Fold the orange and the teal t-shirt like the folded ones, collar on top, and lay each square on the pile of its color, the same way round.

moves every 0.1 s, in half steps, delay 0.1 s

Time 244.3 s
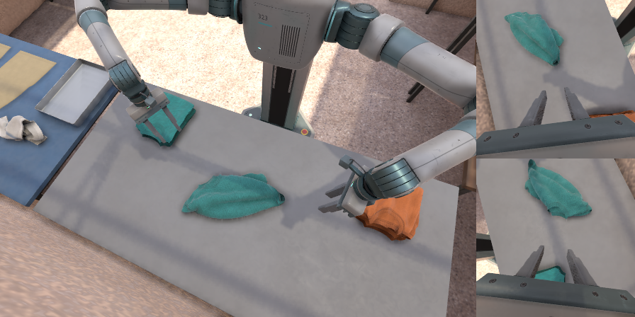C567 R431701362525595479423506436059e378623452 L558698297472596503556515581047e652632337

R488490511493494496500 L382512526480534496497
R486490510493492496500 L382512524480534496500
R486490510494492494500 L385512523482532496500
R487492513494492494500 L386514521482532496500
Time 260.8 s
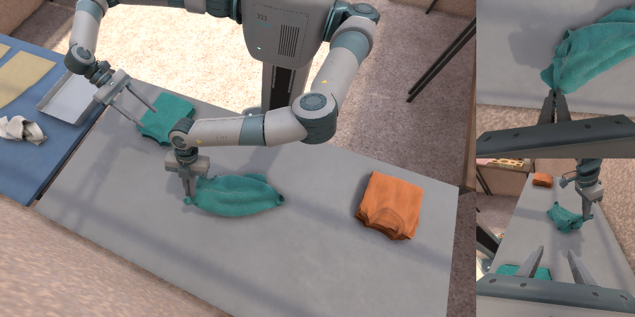C567 R415687371561570463450498413062e375637481 L453706307486592463599510488006e548626329

R508486494496500494500 L530430504504476518500
R507486492496500494500 L532432504504476518500e548466489
R507486492496500494500 L532430504504478520500e547462491
R509486492496500494500 L533430503504478518500
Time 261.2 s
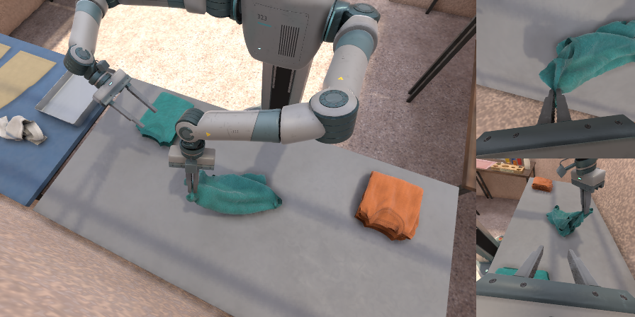C567 R416685369563568462450498413062e375637481 L458696307481591463598521501006e556620327

R509486492 L535428501504478518500
R509486492497500495500 L537430502504478518500
R509486492496500494500 L540428501504478518500
R509486492 L542428501504478518500
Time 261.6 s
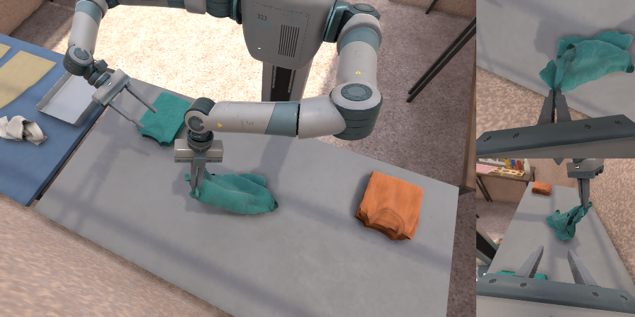C567 R417683368565565461450498413062e375637480 L463685307476590462594531513006e565614326

R508488494495500496503 L542428499504478518500
R508488494496500494500 L542428499504478518500
R509488492 L544430500504478518500e555470499
R507486492496500494500 L544428500504478518500e556468502
